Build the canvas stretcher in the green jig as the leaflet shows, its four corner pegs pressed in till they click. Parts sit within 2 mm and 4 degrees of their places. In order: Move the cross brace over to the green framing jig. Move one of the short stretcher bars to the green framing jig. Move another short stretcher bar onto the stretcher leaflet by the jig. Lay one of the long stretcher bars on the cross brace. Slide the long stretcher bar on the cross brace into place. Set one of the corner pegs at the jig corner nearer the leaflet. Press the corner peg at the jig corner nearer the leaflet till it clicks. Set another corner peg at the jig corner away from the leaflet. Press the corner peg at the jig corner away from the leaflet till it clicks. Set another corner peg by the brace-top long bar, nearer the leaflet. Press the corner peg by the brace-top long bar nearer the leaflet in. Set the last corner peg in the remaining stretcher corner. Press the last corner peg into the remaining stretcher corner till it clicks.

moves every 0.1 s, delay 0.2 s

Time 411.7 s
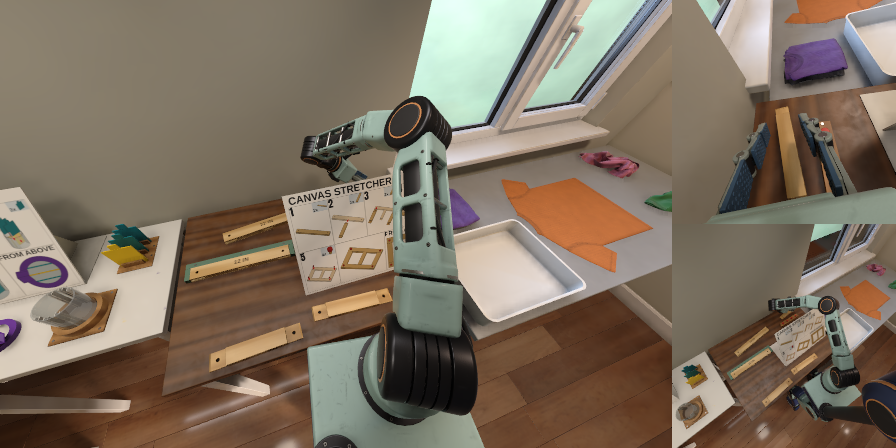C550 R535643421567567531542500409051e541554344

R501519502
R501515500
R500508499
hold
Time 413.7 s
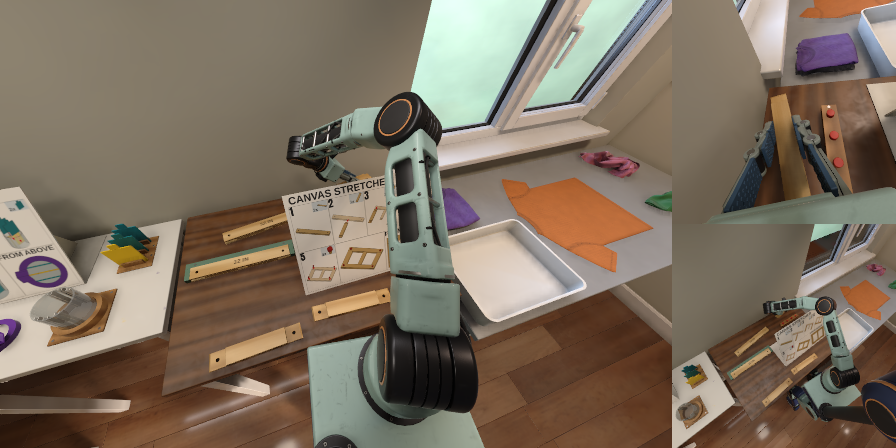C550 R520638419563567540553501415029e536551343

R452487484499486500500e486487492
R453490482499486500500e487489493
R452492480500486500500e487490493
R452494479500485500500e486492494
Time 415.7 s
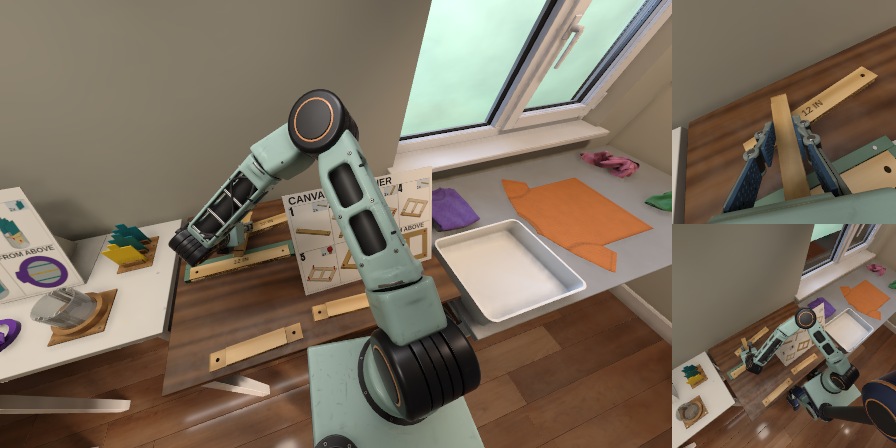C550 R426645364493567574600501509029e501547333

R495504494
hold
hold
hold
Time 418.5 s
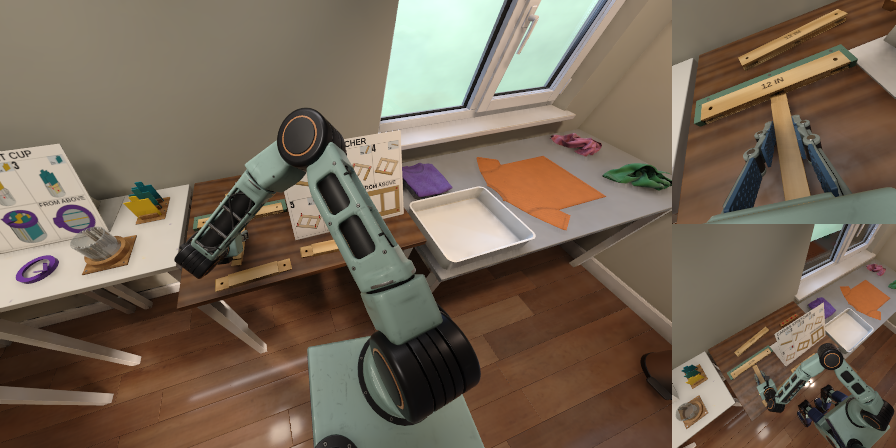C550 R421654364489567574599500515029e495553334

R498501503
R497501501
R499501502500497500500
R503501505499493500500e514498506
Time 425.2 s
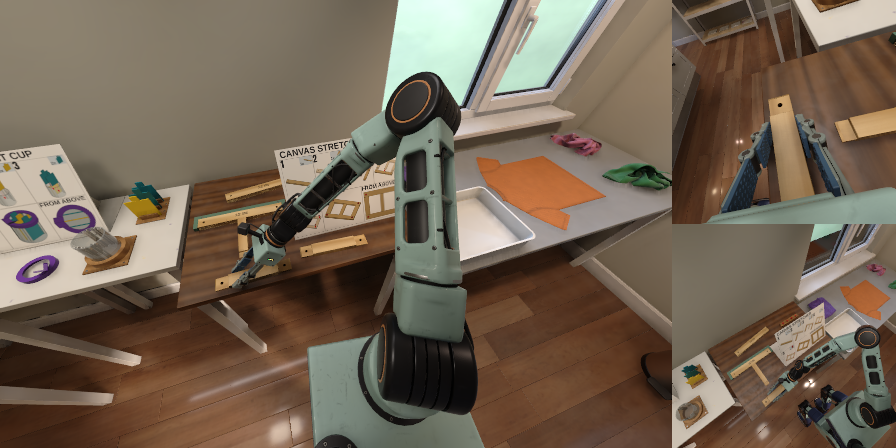C550 R432655327431569477468500595039e539543338

R500486500
R498474502500501500500
R489470510500506500500
R477471519500513500500
R470472525500517500500
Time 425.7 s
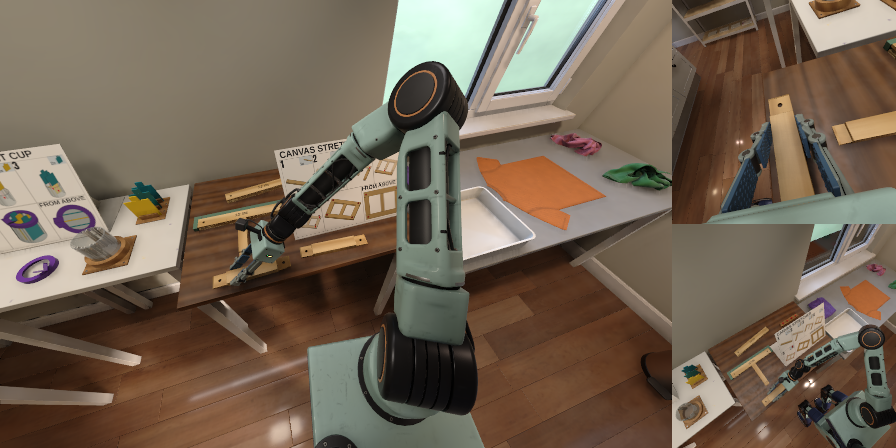C550 R431649328431569478469500595039e539537335

R469474526500518500500
R470475525501519500500
R472478523501520500500
R473480522501520500500
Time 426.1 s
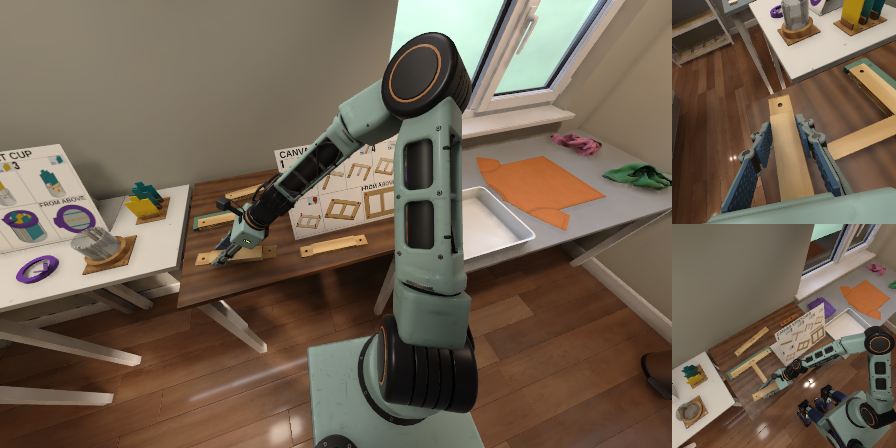C550 R420637337428569493491500600039e533529328

R473482522501520500500
R475484520501519500500
R476487518500519500500
R476492517500519500500
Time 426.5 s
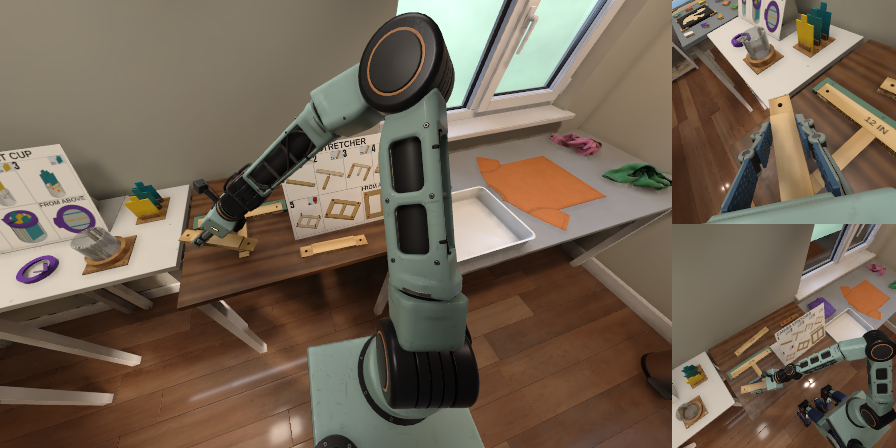C550 R408627347429569515521500598039e525525323

R475499515501520500500
R481511510501519500500
R487520504501519500500
R494525500501519500500
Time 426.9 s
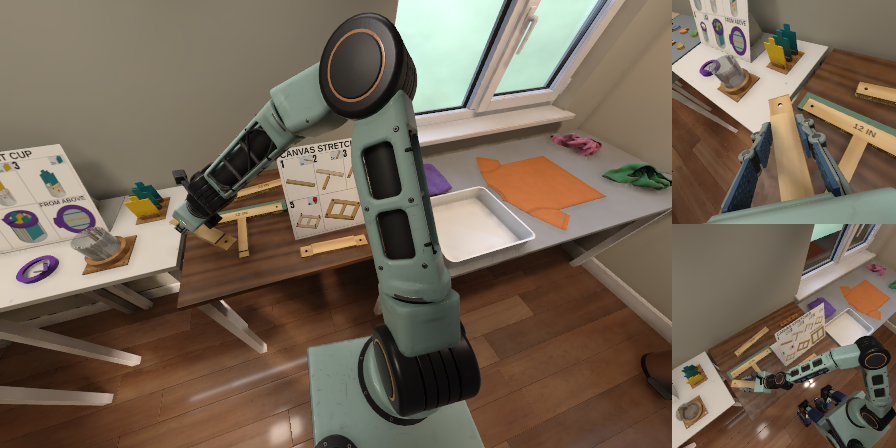C550 R397624354436569534548500588039e513525321

R498526499501519500500
R500527498500520500500
R501527498500520499500
R501526499500519499500
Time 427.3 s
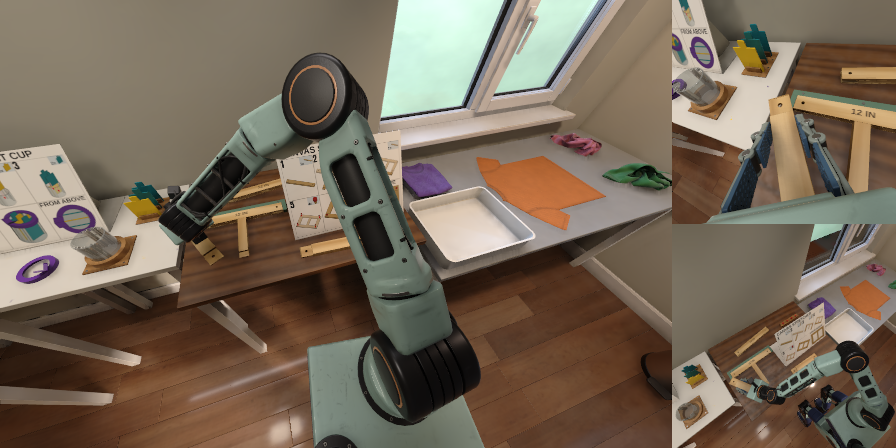C550 R394634355449568552571500571039e501535324

R501524500500518500500
R501518499500514500500
R501513499500510500500
R501507500500506500500
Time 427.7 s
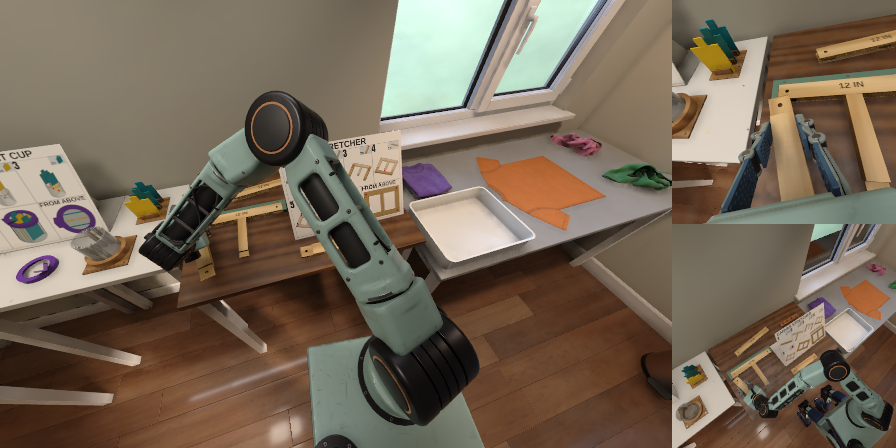C550 R394645354466569564588500547039e487544323

hold
hold
hold
hold
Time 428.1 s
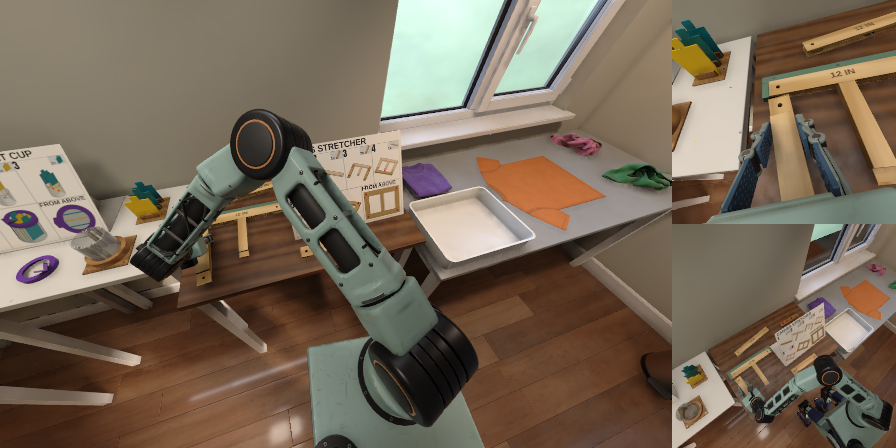C550 R395649354472569567592500538039e482548322

hold
R499499500
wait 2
R500500500
hold
R500502501
R498509504
R496516506500499500500
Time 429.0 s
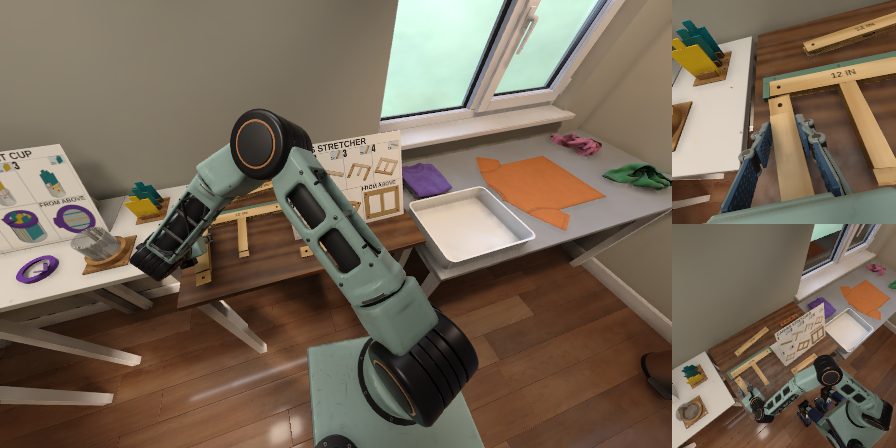C550 R394648354472569567592500538039e482548322

R497516507
R499509506
R499503505
R499503505
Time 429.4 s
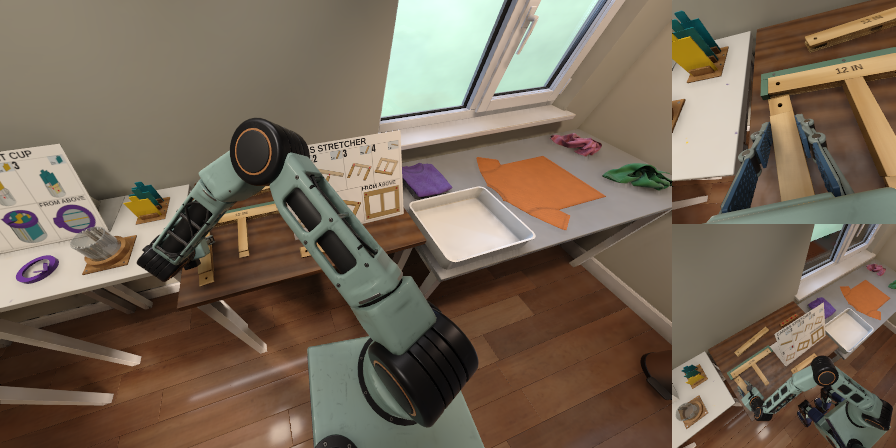C550 R393654356472569567592500539039e480551323

R501502504
R503502503
R500502504500503499500
R497502505500506499500
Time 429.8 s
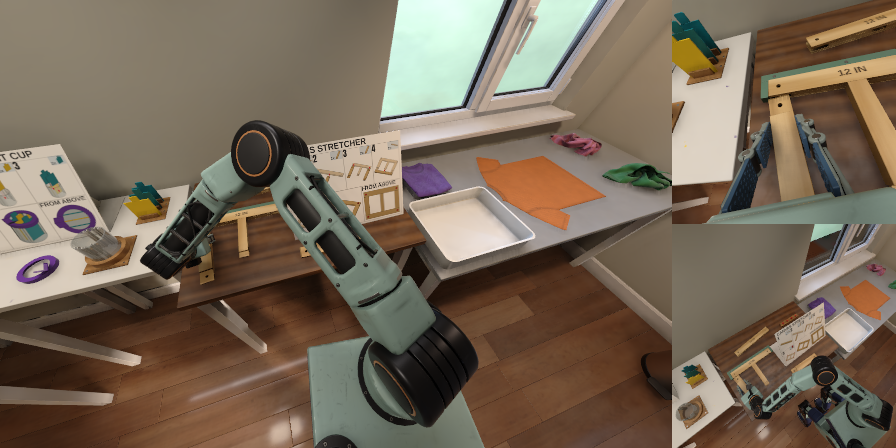C550 R392654358471568567592501539039e480552324

R494502506500507500500e491512499
R494502507500507500500
R495502510
R495502513
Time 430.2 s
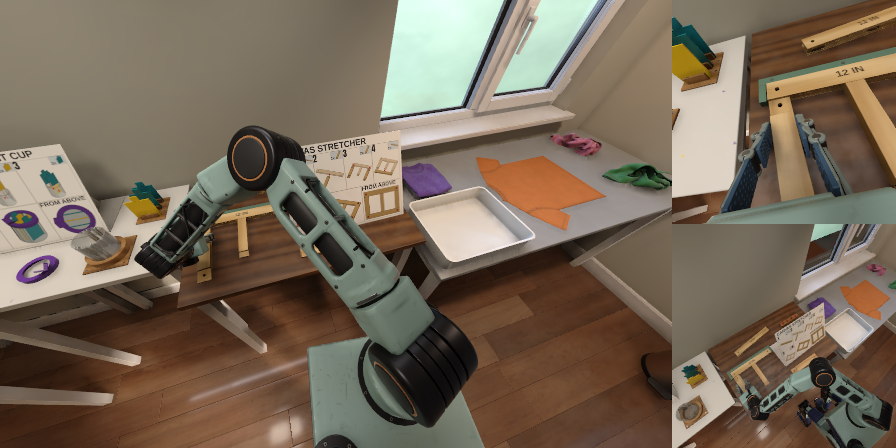C550 R391654360476568569594501533039e478554323

R496502517
R496502517
R497502514
R498502510
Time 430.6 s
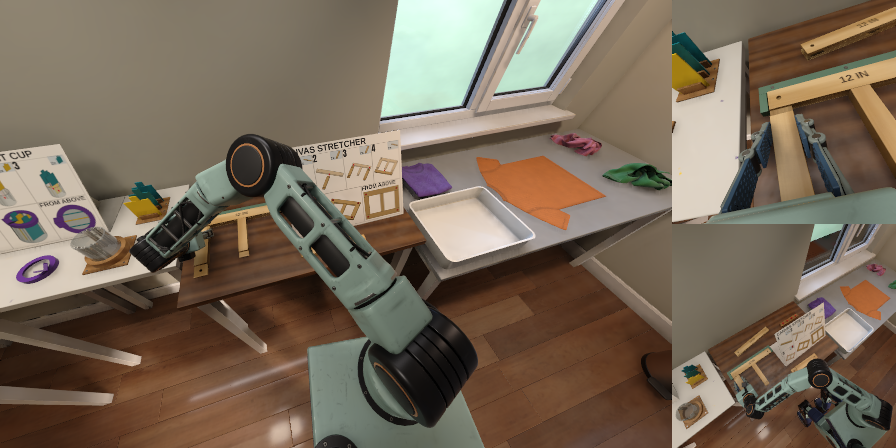C550 R389654365478568570595501530039e477557323

R498502509
hold
R499502509501500500500
hold
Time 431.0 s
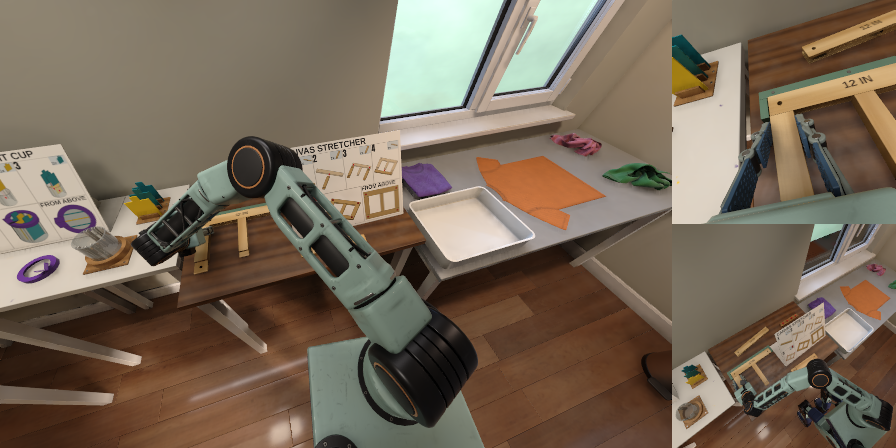C550 R388654368478569569596501529039e476558324

R499502509501500500510
R499502509501500500508
hold
hold
R500498499
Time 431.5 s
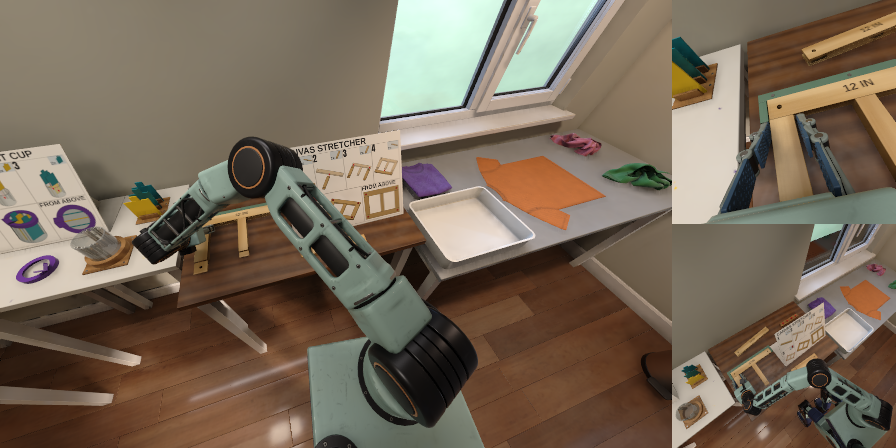C550 R388654369479569569596500529047e477559324

R500490500
R502480499500501500500
R516478494500507500500e507485498
R531481490500513500513e508483497
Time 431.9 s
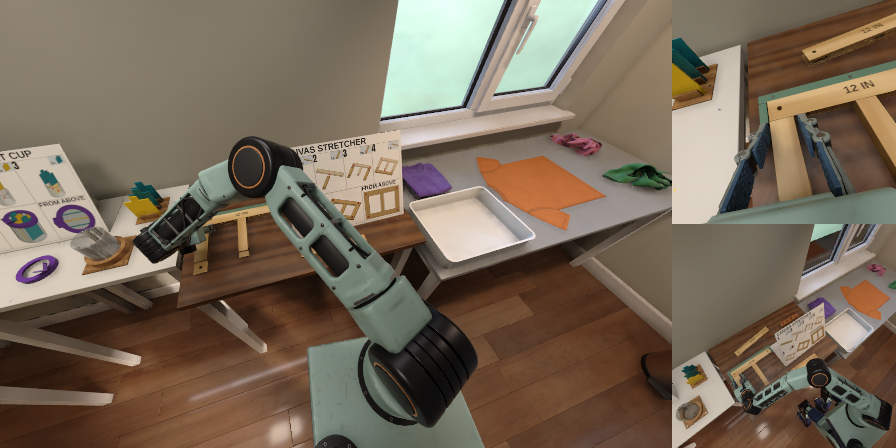C550 R388653369478569570596500529047e477558324

R542484488500517500500e509480495
R548485487500519499500e509480495
R551487487500520499500e510481496
R552488488500520499500e511483496
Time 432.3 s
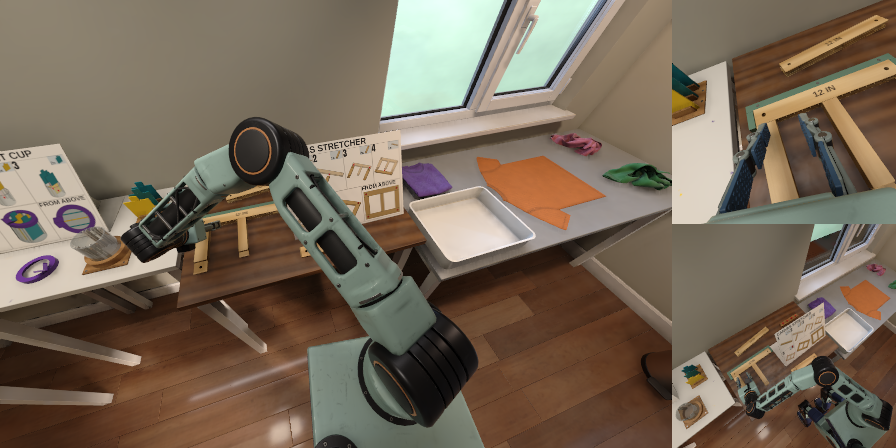C550 R400644365489569572599501514055e481549322

R553489488500520499500e512484497
R553490490500520499500
R553492491500520499500
R554494492499521499500
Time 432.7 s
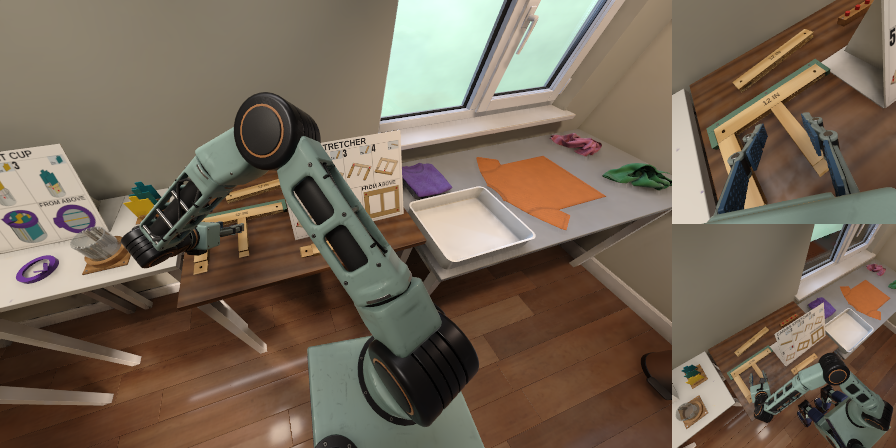C550 R422639360510568572599501486060e486541321

R554495493499521499500e515490502
R553496494500520499500e516492503
R552497495500520499500e517492502
R552499496499520499500e517492502
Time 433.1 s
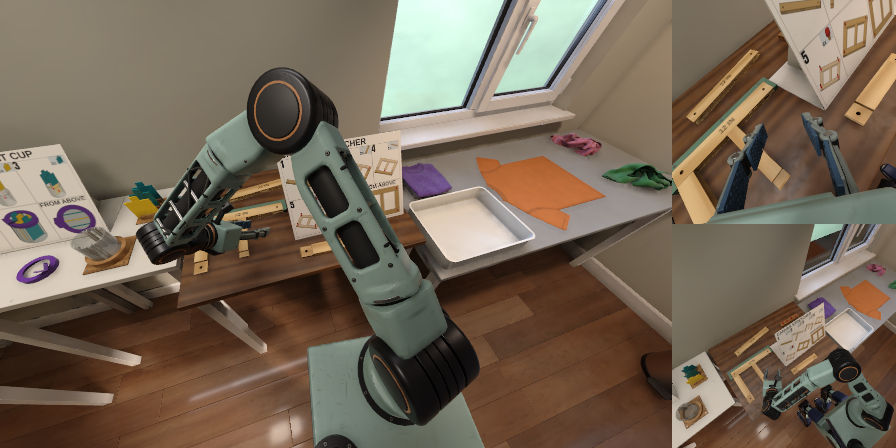C550 R445636356530569566591501458060e493535320

R552500498500520499500e518492503
R553502499500520499500e519493505
R552503500500520499500e520495505
R551504501499520500500e521496506
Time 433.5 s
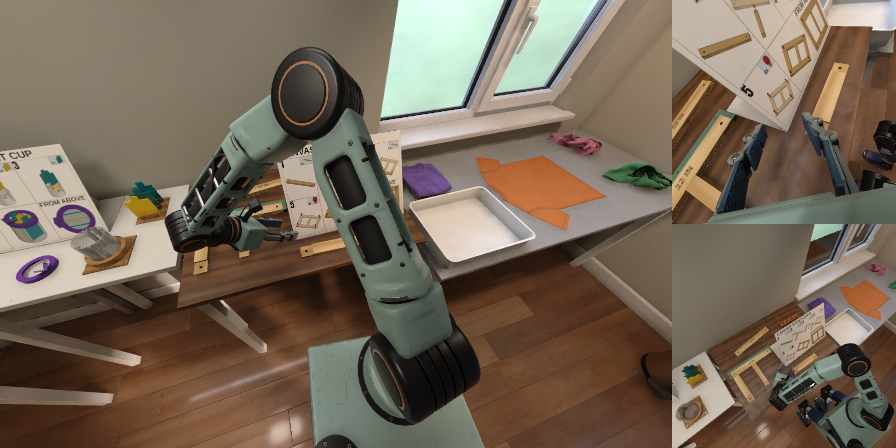C550 R468635355548569555575501434060e501531321

R549506502499519500500e520498506
R549508504500519499500e520500508
R547510506500519499500e519504510
R542511508500518500500
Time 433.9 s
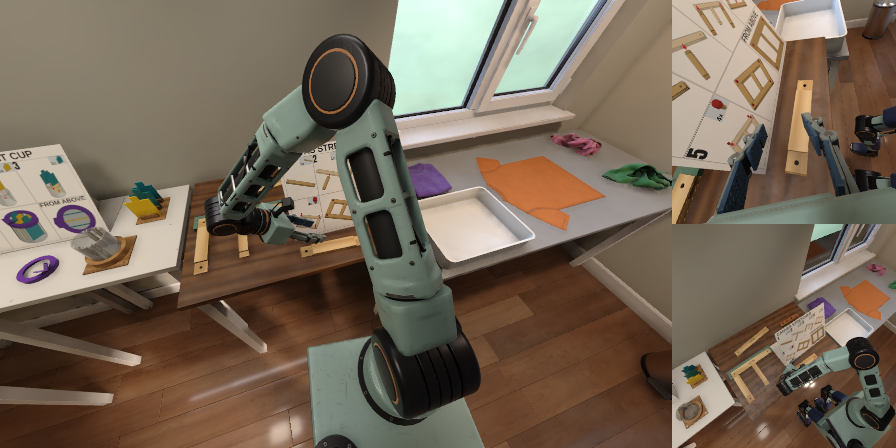C550 R490637355561569538553500415060e510529323

R533510508500514500500
R522508505500510500500
R511504503
R504501501500502499500
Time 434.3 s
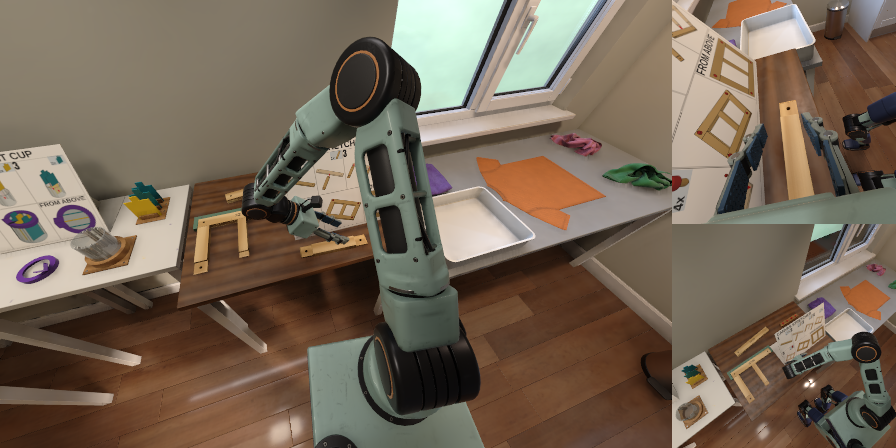C550 R508642358569569521529500404060e518530327

R500500500
hold
R499501500
R497508498500500501500
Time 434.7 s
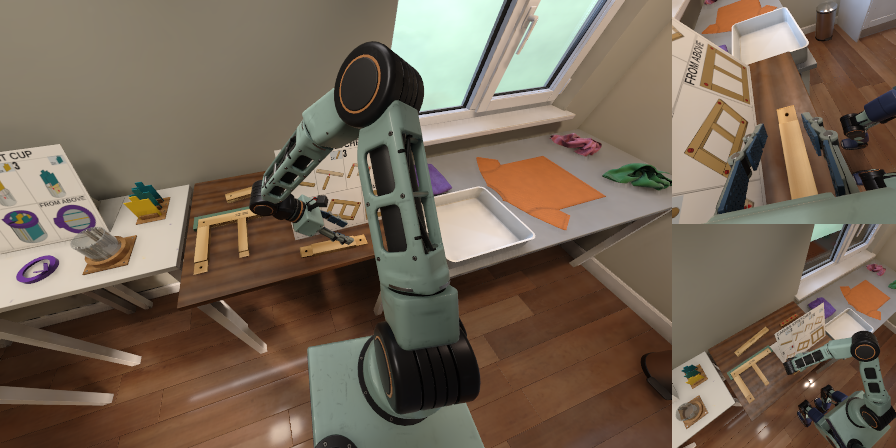C550 R511643359571569518524500403060e519531328

R495516496
R496520495
R497521497
R498518498
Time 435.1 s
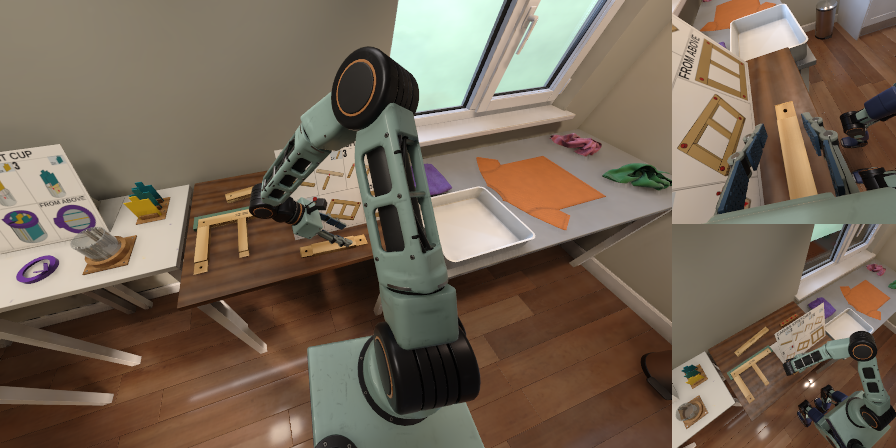C550 R510646358570569518524500403060e517533330

R499514499e500510507
R500507500
R500502501500500501500
R500500500
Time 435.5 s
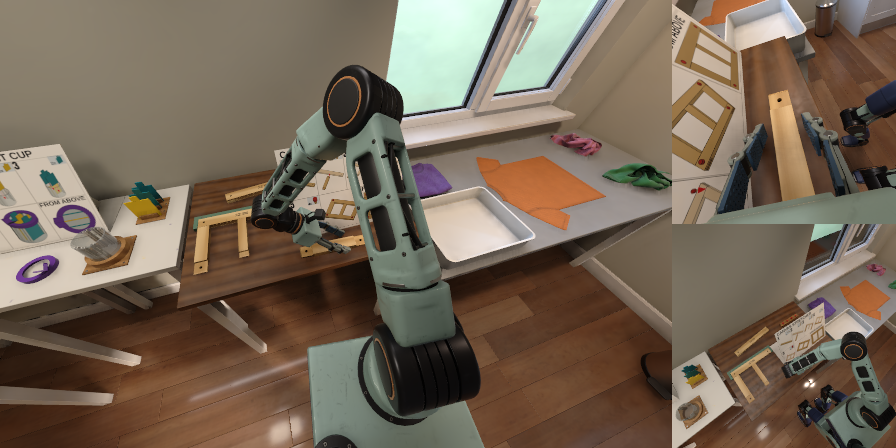C550 R509654357570569518524500403060e515539333

R500500499500500500460
R500500500500500500460
R500500500500500500460
R500500500500500500460
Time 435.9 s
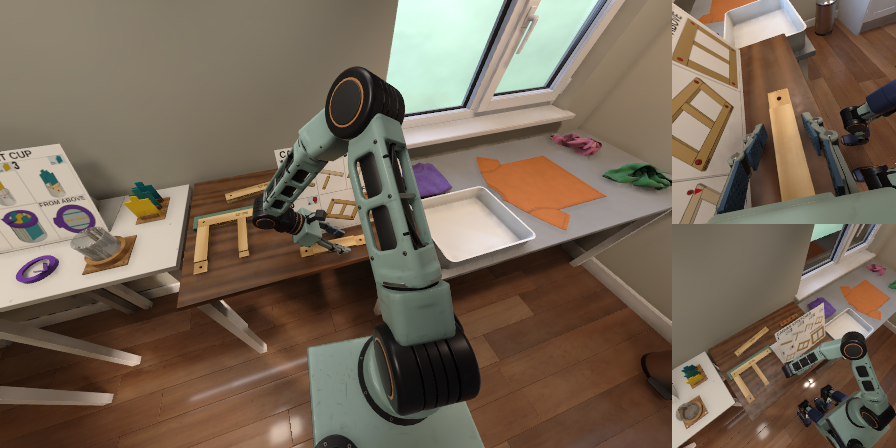C550 R509654357570569518524500403060e515539334

R500500500500500500460
hold
R500498500
R500487500
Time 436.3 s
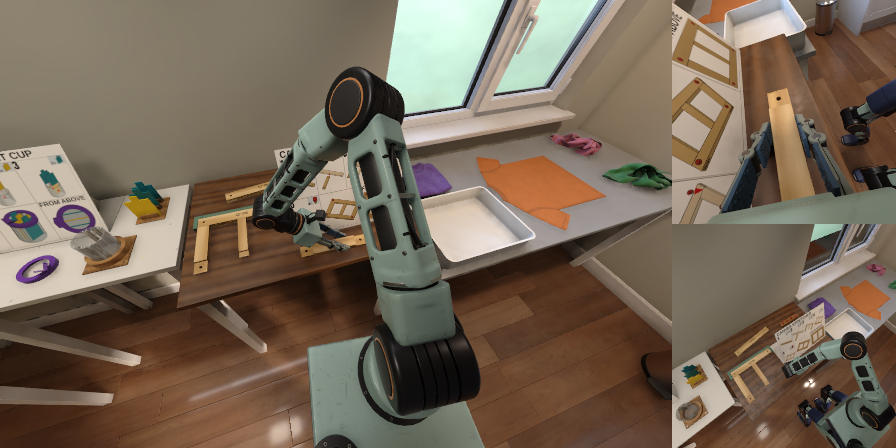C550 R509654357570569518524500403039e515539334

R498476499500499500500
R490478494500494500500
R480487489500488500500
R471493485500484499500
